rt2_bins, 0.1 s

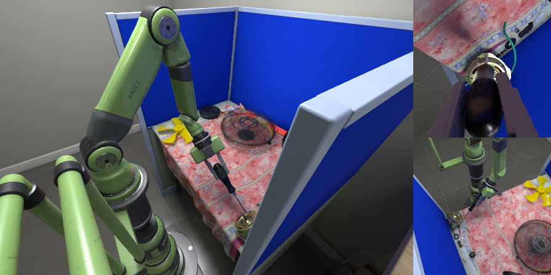R 306 -126 142, 17 -64 -75, 90 -21 38, 31. Camera 47 -410 646, 42 63 -65, 83 -56 0

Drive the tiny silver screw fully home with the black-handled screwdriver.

0 129 127 128 130 121 121 201
